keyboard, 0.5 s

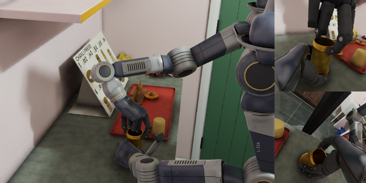R 10 603 925, 0 100 0, 93 0 -36, 49, tips 14 14 124, 24 78 125, 6 79 125, -10 40 61, -21 40 55. L 14 684 928, 26 61 75, 84 24 -49, 58, tips 14 -11 124, 21 -83 125, 5 -85 126, -13 -84 122, -28 -80 109. Base. Camera 1511, 1 44 90, 100 -3 0

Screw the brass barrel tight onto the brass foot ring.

R> d1 f1 e55 x14 thumb 0 -17 6 index 1 10 3 middle 0 9 3 ring 0 0 -2 little -1 2 -3 L> x15 thumb 1 -1 0
